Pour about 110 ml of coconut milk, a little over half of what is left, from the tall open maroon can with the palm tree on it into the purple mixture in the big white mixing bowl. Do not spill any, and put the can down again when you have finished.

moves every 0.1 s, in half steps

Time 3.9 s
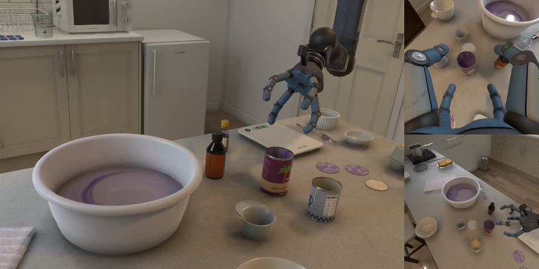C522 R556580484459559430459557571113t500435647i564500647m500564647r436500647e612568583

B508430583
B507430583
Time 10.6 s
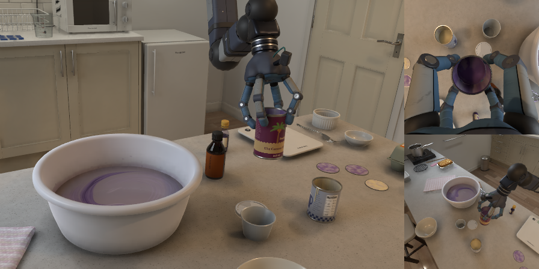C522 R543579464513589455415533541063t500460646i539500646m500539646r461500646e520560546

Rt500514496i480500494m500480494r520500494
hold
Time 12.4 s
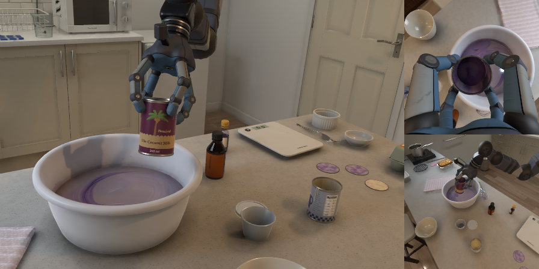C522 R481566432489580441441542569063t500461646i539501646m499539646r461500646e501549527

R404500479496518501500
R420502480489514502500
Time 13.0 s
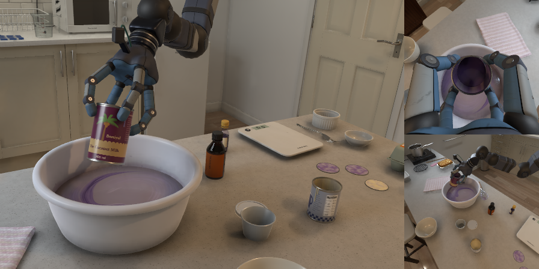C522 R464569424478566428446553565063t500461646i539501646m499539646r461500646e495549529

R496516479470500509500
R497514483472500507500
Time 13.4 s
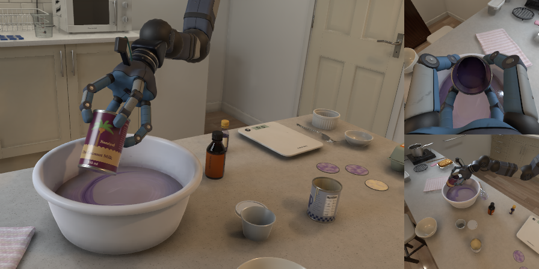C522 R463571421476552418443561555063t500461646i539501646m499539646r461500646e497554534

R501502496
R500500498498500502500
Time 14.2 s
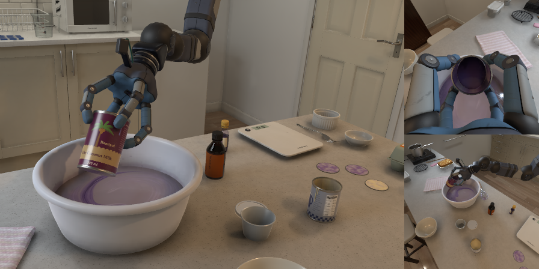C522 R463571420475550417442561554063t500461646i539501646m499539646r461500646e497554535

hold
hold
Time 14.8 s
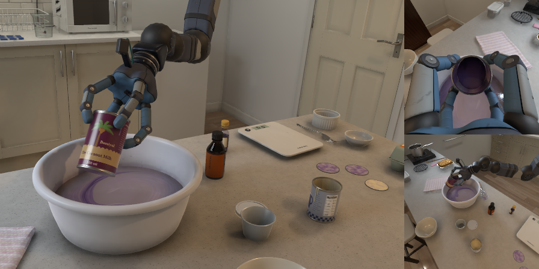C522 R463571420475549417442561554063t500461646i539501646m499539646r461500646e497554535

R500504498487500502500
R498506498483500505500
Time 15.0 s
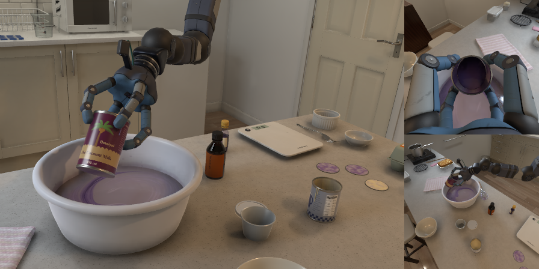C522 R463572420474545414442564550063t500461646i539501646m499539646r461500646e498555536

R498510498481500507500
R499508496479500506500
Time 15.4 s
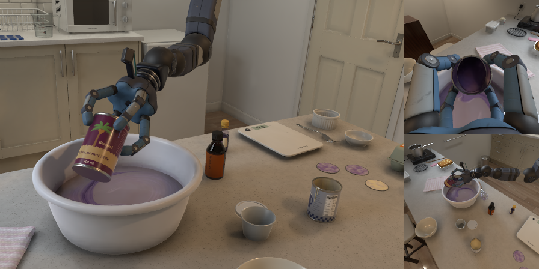C522 R463573419473530409438567541063t500461646i539501646m499539646r461500646e499557540

R500504500483500505500
R500502500485500504500
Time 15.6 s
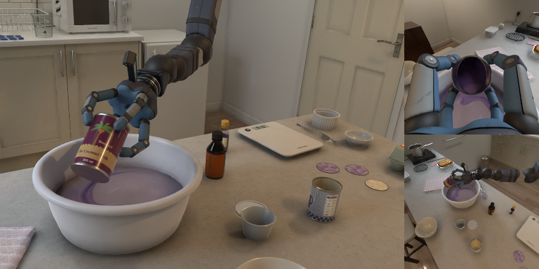C522 R463574419472524407437569536063t500461646i539501646m499539646r461500646e499558541

R500500500487500504500
R500500502489500504500
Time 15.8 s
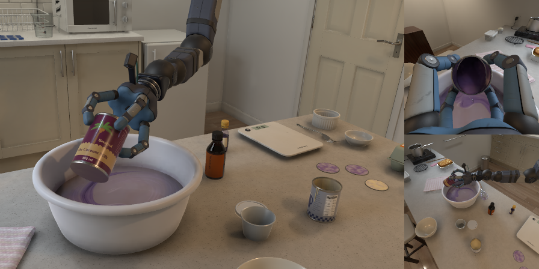C522 R463573419472519406436569533063t500461646i539501646m499539646r461500646e499558542

R502500502489500502500
R502502502491500503500
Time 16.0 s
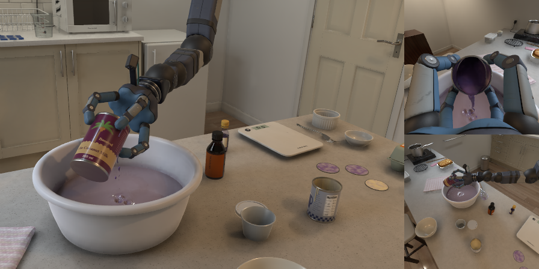C522 R463574419472516405436570531063t500461646i539501646m499539646r461500646e499559543

R500500500491500503500
R500498500489500502500
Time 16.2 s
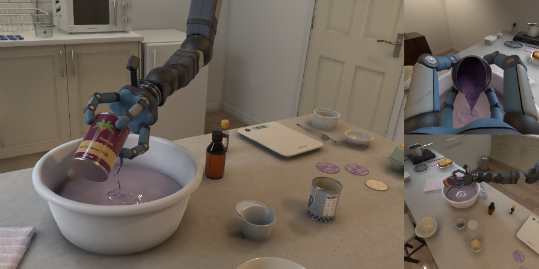C522 R463574419472513405435570529063t500461646i539501646m499539646r461500646e500559543

R500498500489500502500
R500498502491500505500
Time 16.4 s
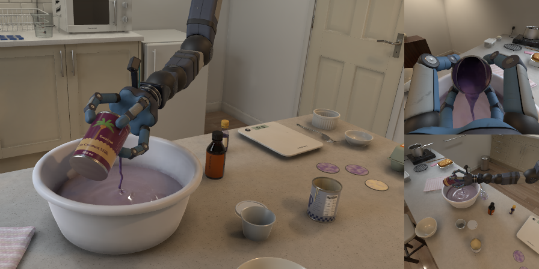C522 R463573419472509405434571526063t500461646i539501646m499539646r461500646e500559543

R500496502491500503500
R500496500491500503500
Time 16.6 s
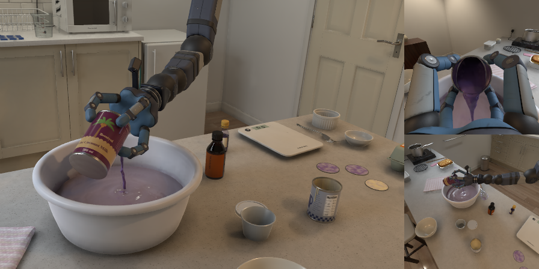C522 R463573420471506404434571524063t500461646i539501646m499539646r461500646e500559543

R500496500491500503500
R502496500491500503500
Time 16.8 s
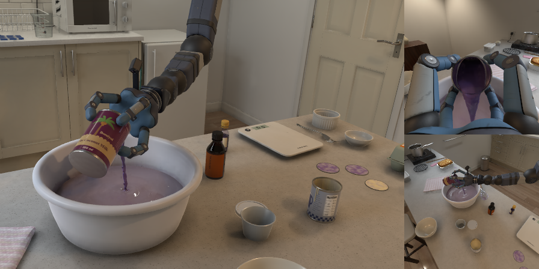C522 R463572420471502404433571522063t500461646i539501646m499539646r461500646e500559543

R502498502493500503500
R500498500493500503500
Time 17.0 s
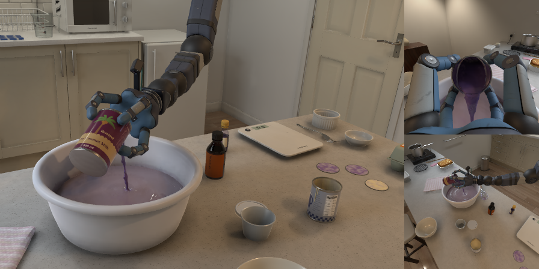C522 R463572420471500404432571520063t500461646i539501646m499539646r461500646e500559543

R500496500491500503500
R500496500492500501500
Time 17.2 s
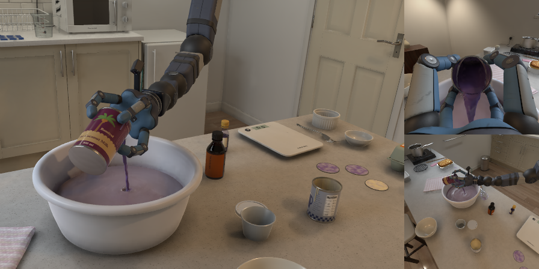C522 R463572420471497404432571518063t500461646i539501646m499539646r461500646e499559543

R500500502494500501500
R500500502493500503500
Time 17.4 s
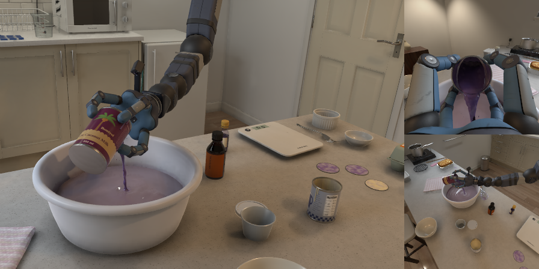C522 R463572420471494404431571516063t500461646i539501646m499539646r461500646e499559542

R500498500493500503500
R500498500494500501500
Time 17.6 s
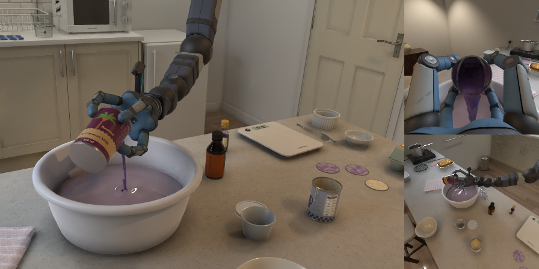C522 R463571420472492405431570515063t500461646i539501646m499539646r461500646e499558542

R500498500496500501500
R500500500498500502500
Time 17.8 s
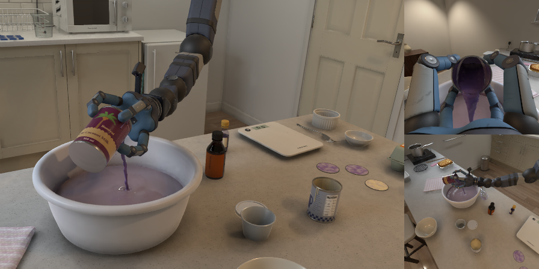C522 R463571420472490405430570514063t500461646i539501646m499539646r461500646e499558542

hold
hold
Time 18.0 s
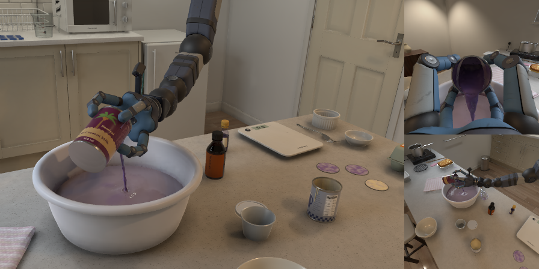C522 R463572420472490405430570514063t500461646i539501646m499539646r461500646e499558541

R500498500
hold
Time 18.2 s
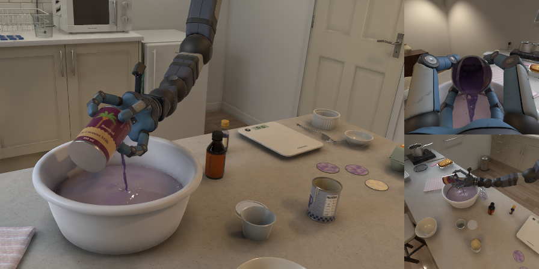C522 R463571420472490405430570514063t500461646i539501646m499539646r461500646e499558542

hold
hold
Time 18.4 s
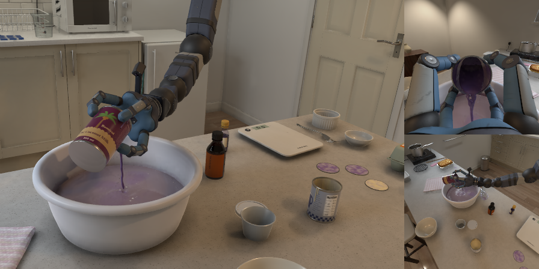C522 R463571420472490405430570514063t500461646i539501646m499539646r461500646e499558542

hold
hold
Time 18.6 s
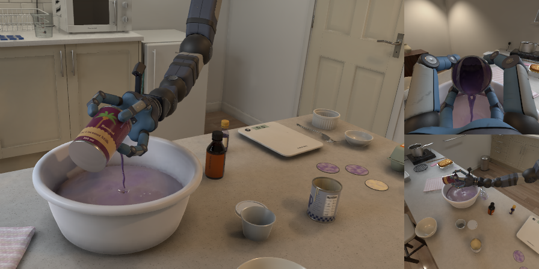C522 R463571420472490405430570514063t500461646i539501646m499539646r461500646e499558542

hold
hold
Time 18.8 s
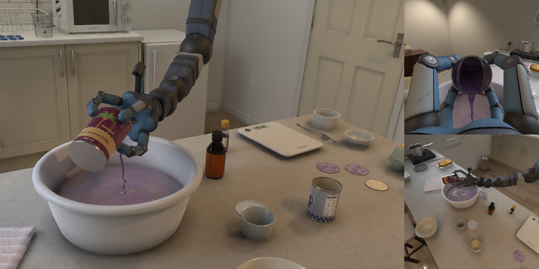C522 R463571420472490405430570514063t500461646i539501646m499539646r461500646e499558542

hold
hold
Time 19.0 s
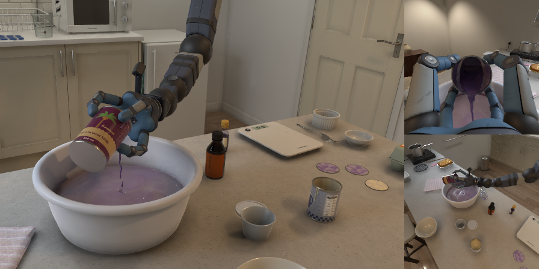C522 R463571420472490405430570514063t500461646i539501646m499539646r461500646e499558542

R500500500
R500502500504500499500
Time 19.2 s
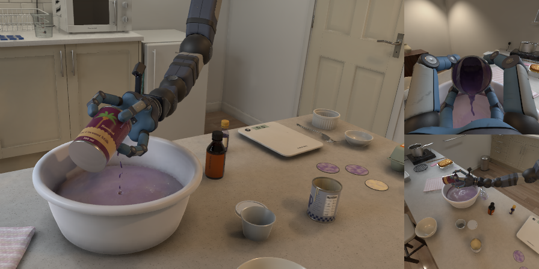C522 R463572420472491405430570514063t500461646i539501646m499539646r461500646e499558542

R498504498515500495500
R499504496524500492500
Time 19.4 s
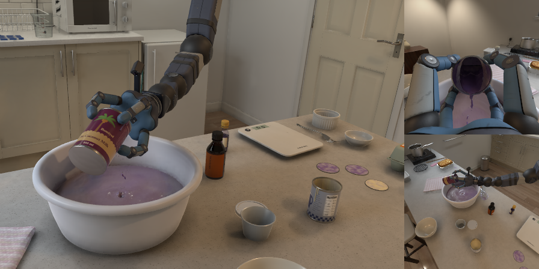C522 R463572420471498404432571519063t500461646i539501646m499539646r461500646e499559542

R499504494530500491500
R499504494534500490500
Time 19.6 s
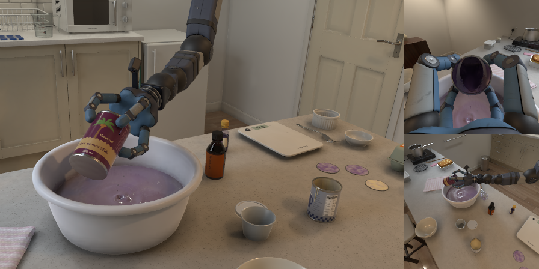C522 R463573419472507404434571525063t500461646i539501646m499539646r461500646e500559543

R499498496536500490500
R498494498534500490500
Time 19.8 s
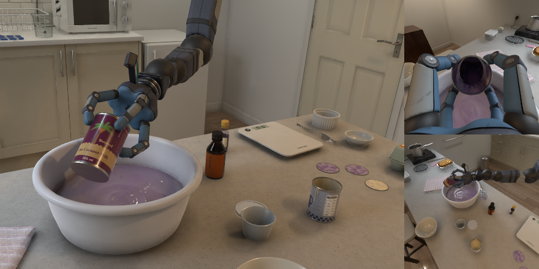C522 R463573419472525407437568537063t500461646i539501646m499539646r461500646e499558542

R500492500534500490500
R501486504534500490500
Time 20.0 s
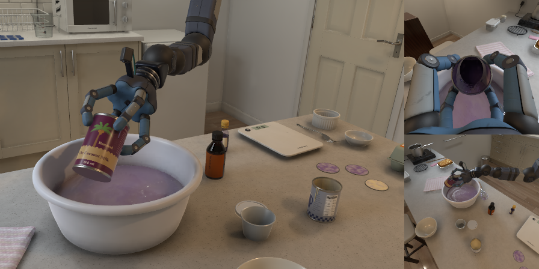C522 R463573419473537411440566546063t500461646i539501646m499539646r461500646e499557540

R504482513536500490500
R505478517536500490500
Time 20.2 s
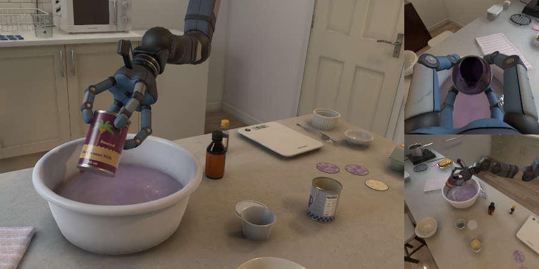C522 R463571421475550417442561554063t500461646i539501646m499539646r461500646e498555537

R505478517534500490500
R505480517532500489500
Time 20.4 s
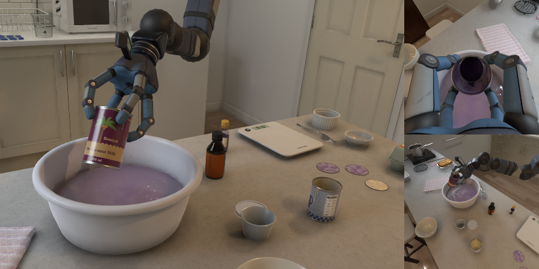C522 R464569423477561424444556561063t500461646i539501646m499539646r461500646e497553533

R504486513524500492500
R503492509513500496500
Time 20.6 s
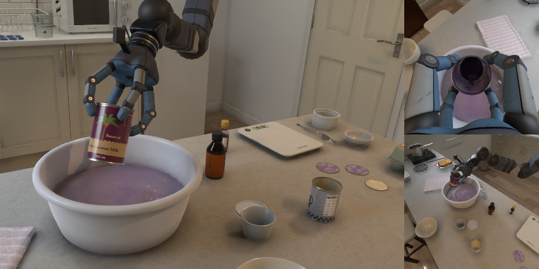C522 R464568425479566428446553565063t500461646i539501646m499539646r461500646e496550530

R501496504506500499500
hold
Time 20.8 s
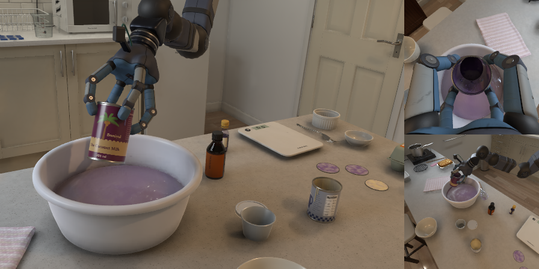C522 R465568425479568430446552566063t500461646i539501646m499539646r461500646e496550529

hold
hold
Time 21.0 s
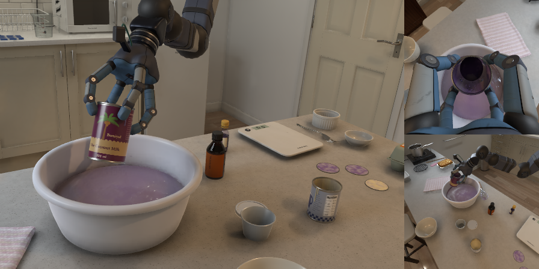C522 R465568425479568430446551566063t500461646i539501646m499539646r461500646e496549529

R500498502502500498500
R501496504507500497500
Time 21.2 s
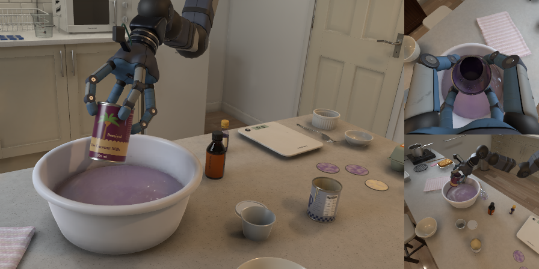C522 R465568426479569431446551567063t500461646i539501646m499539646r461500646e495549529

R506492511513498496500
R517490519519498495500
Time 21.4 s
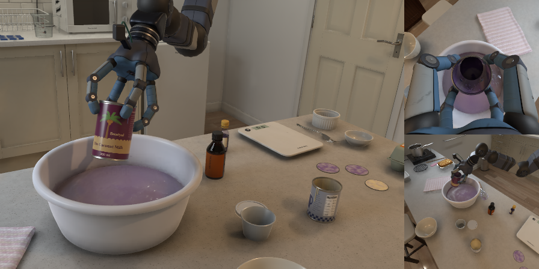C522 R466567427481573435446548570063t500461646i539501646m499539646r461500646e495548527

R539492523519494495500
R565494521515490495500
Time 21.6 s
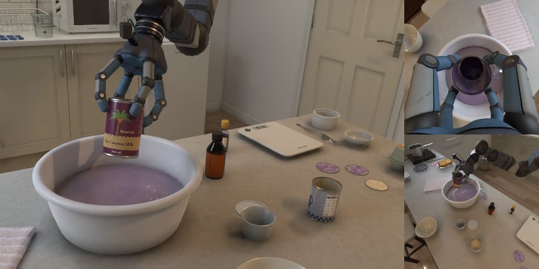C522 R471566430484578440445544571063t500461646i539501646m499539646r461500646e496547526

R586498521511486498500
R600500519504482499500
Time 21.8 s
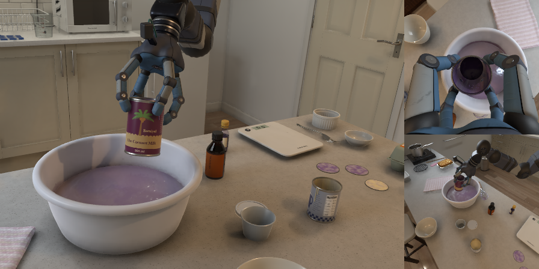C522 R481566432488580441442542569063t500461646i539501646m499539646r461500646e499548526

R606500520502480500500
R609502525500478500500
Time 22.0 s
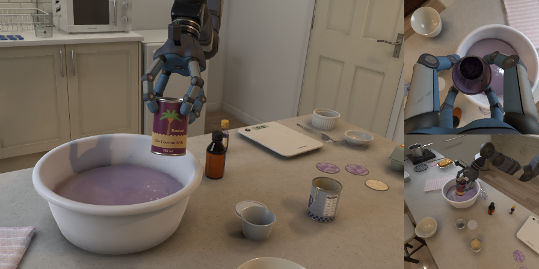C522 R493566435492580441436542565063t500461646i539501646m499539646r461500646e503550528

R604506530502480498500
R606510535504480499500
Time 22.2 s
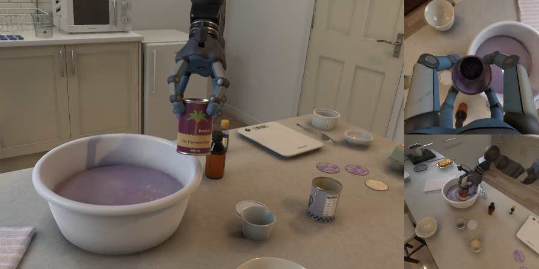C522 R504567438497581441432542560063t500461646i539501646m499539646r461500646e507552531

R601516538508480499500
R598524543510478500500
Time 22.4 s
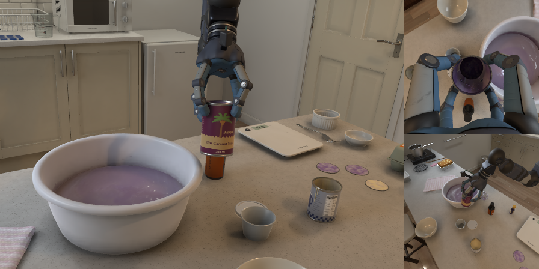C522 R515569443502582443427540556063t500461646i539501646m499539646r461500646e511554533

R593526547510478500500
R592530553512478500500
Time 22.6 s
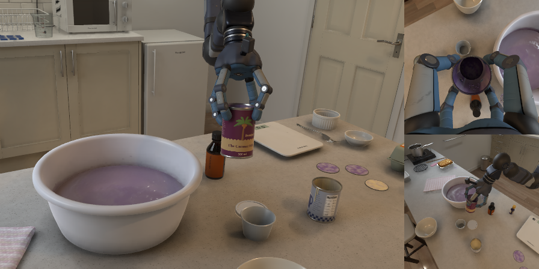C522 R525572448506585447423538551063t500461646i539501646m499539646r461500646e515556536

R588534556512478502500
R583536557512480502500
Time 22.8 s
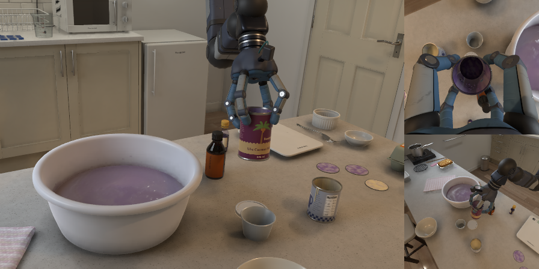C522 R535576455509587451418534547063t500461646i539501646m499539646r461500646e518558539

R577542560512480502500
R571546557510480502500
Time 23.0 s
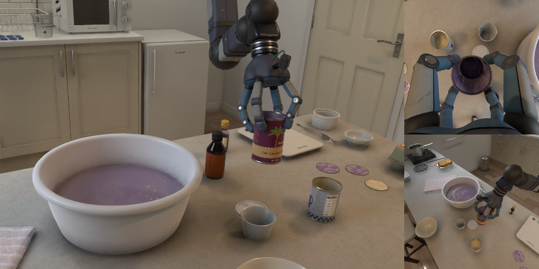C522 R543581461511589456415532542063t500461646i539501646m499539646r461500646e520559543

R555558548510484502500
R537564533510490502500
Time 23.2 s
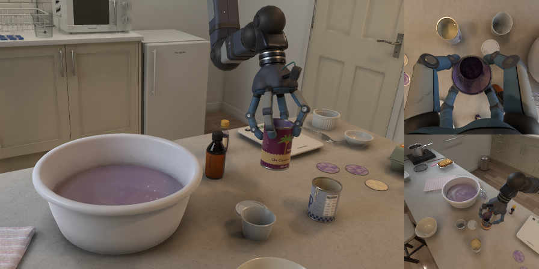C522 R549588466513591460412529538063t500461646i539501646m499539646r461500646e521561547

R519568520508494501500
R508568510
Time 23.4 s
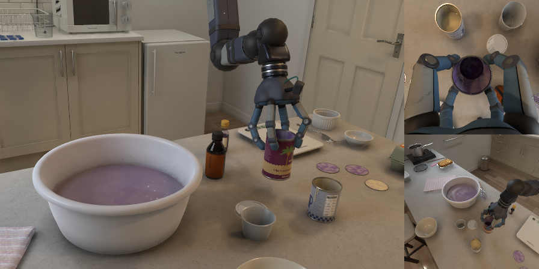C522 R550595468513592462412528537063t500461646i539501646m499539646r461500646e521562550

R502558502502500500500
R500544500502500500500
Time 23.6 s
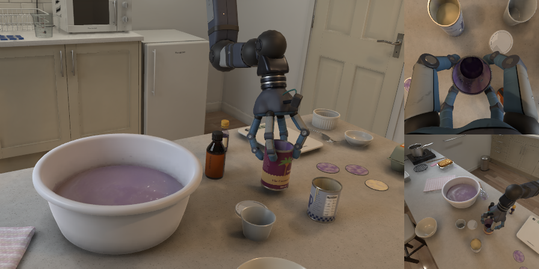C522 R550601468513592463412527538063t500461646i539501646m499539646r461500646e520563551

R500528498
R500518502
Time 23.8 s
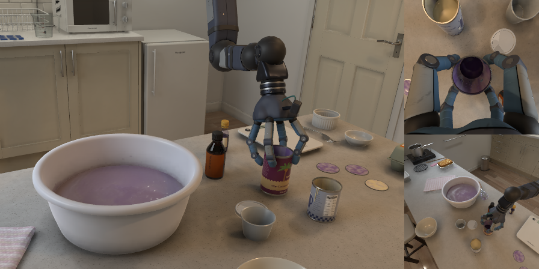C522 R550604468513592463412527538063t500461646i539501646m499539646r461500646e520563552

R500508500
hold
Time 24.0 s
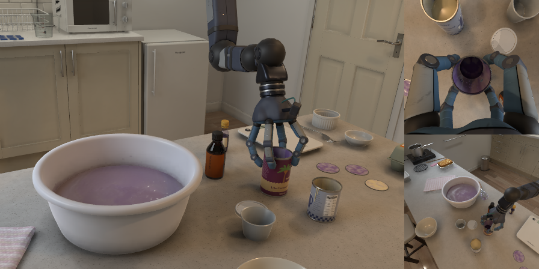C522 R550605468513592463412527538063t500461646i539501646m499539646r461500646e520563552

R500500500
hold
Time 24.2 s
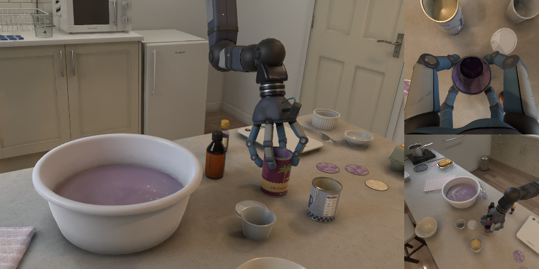C522 R550605468513592463412528538063t500461646i539501646m499539646r461500646e520563552

hold
R500500500t500510498i485499496m501484496r515500496
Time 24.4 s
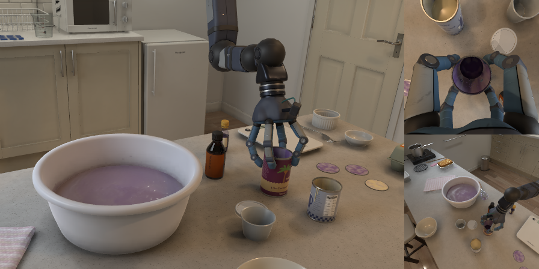C522 R550605468513592463412528538063t500461646i539501646m499539646r461500646e520563552

Rt500504499i495500499m500495499r505500499
Rt500499500i501500500m500501500r499500500
